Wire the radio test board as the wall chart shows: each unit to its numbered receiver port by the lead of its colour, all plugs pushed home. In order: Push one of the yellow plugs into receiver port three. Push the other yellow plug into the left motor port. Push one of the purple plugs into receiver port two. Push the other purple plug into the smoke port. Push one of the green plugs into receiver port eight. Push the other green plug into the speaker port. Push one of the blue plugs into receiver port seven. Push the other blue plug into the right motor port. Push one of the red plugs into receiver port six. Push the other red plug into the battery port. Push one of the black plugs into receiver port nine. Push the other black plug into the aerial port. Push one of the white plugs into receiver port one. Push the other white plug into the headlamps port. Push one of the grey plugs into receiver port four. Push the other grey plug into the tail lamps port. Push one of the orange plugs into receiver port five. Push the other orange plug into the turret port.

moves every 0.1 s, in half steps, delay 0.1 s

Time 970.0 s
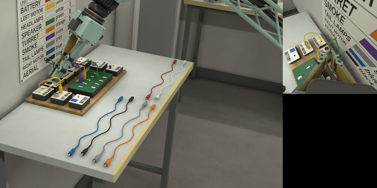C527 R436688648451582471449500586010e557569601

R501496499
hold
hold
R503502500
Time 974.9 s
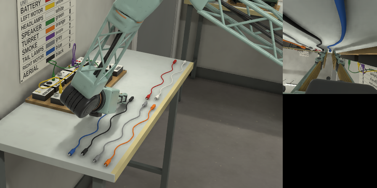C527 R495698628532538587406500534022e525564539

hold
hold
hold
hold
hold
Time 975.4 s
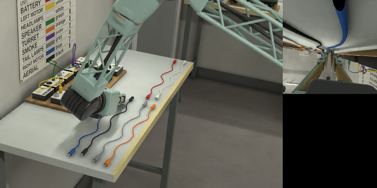C527 R495698628531537587406500534010e525565539

R500480500
R499454501
R496420501497502500500
R487402506493508501500
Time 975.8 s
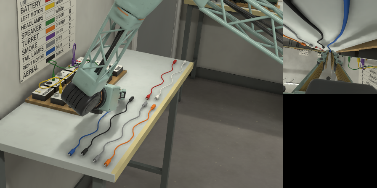C527 R495690628531538587406500533010e529557538

R474396516483524508500
R462404524470540514500
R458426528462548521500
R457446531462550526500
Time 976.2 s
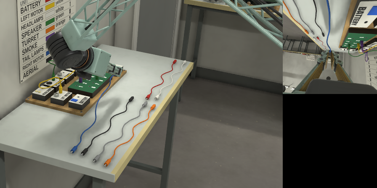C527 R489671631544553572414501552010e535548541

R463468534464552532500
R469478534467554538500
R473484533468554542500
R477490531471554545500
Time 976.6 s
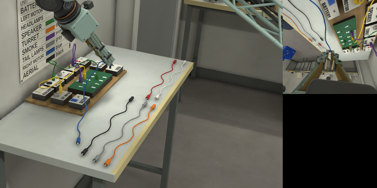C527 R481663638548582532445500583010e540554562

R480494529476556548500
R483494526480556553500
R486496523486556556500
R488498519490556558500
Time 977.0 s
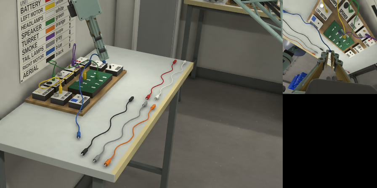C527 R477662643525597506482499598010e551549576

R489506515494556559500
R491510508501554558500
R493516504506552554500
R493518501510548547500
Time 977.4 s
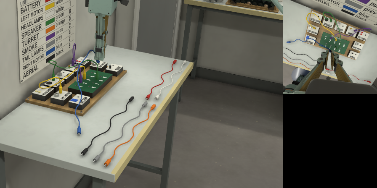C527 R475665645488599503522499598010e569530577

R496530501514544542500
R497542497514538536500
R499550496512528525500
R502552496
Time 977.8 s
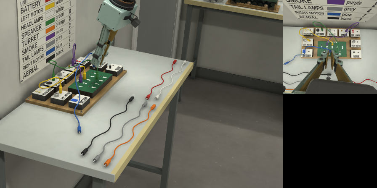C527 R474671645468593516546500589010e575522573

R501542499501504501500
R500528500
R500514500
hold
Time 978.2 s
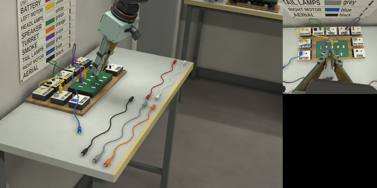C527 R474679645466592519549500587010e574524574

R501502499
hold
hold
hold
R499508499
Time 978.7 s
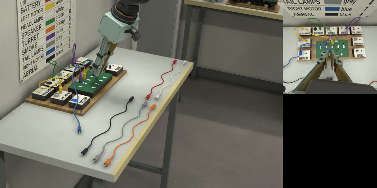C527 R474679645466592519549500587010e573524574

R497518500
R497522500
R499518499
R500514500
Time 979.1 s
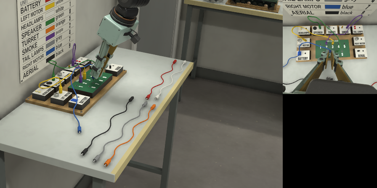C527 R474682645466592519549500587010e572526575

R500516500
R500516500
R500514500
R500518500
